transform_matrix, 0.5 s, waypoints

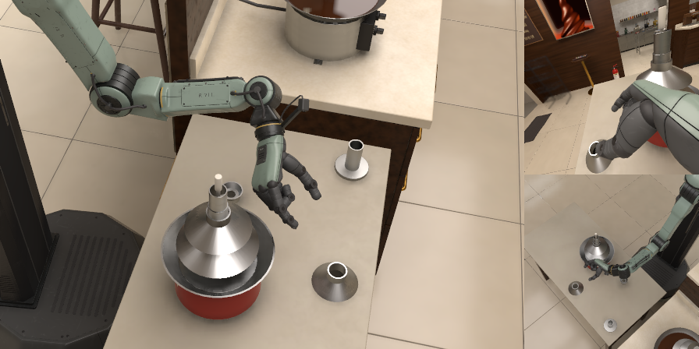R 695 -243 207, 67 -36 -64, -47 -88 0, 49, tips 19 9 149, 20 102 150, 8 52 90, -13 48 79. Camera 631 -1230 1464, -2 65 -76, 100 8 5
matrix: 0.567 -0.472 0.675 0.695 -0.303 -0.881 -0.362 -0.243 0.766 0.001 -0.643 0.207; gripper: 0.049; thumb: 0.019 0.009 0.149; index: 0.020 0.102 0.150; middle: 0.008 0.052 0.090; ring: -0.013 0.048 0.079

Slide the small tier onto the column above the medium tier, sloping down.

matrix: 0.543 -0.533 0.649 0.755 -0.343 -0.846 -0.409 -0.269 0.767 -0.001 -0.642 0.163
